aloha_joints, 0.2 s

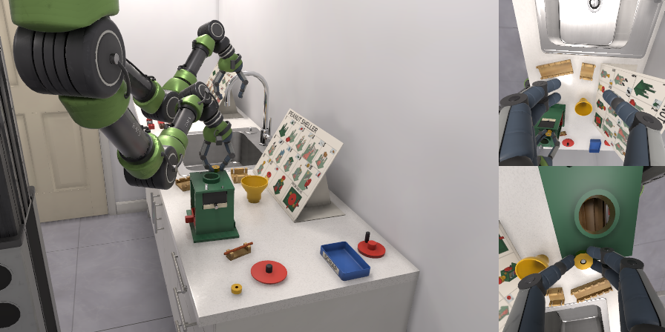R joints -60 36 74 -34 -92 -120, 439 282 179, -4 1 -100, -99 12 4, 17, tips 0 -17 144, 12 16 146, -12 18 147. L joints 41 43 90 27 -100 148, 578 589 332, 0 0 -100, 100 -6 0, 62, tips 0 40 146, 12 -39 147, -12 -39 147. Torso joints 774. Base. Camera 115 -904 709, 32 86 -39, 94 -33 3
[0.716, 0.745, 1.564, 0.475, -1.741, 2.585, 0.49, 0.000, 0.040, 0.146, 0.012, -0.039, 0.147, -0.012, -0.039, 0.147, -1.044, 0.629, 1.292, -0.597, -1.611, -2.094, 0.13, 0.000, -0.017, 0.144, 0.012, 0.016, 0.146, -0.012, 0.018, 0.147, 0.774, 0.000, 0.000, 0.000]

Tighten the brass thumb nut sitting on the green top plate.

[0.717, 0.745, 1.563, 0.475, -1.741, 2.585, 0.49, 0.000, 0.041, 0.145, 0.012, -0.039, 0.147, -0.012, -0.039, 0.147, -1.057, 0.713, 1.143, -0.692, -1.826, -1.699, 0.01, 0.000, 0.011, 0.129, 0.012, -0.005, 0.136, -0.012, -0.007, 0.135, 0.774, 0.000, 0.000, 0.000]
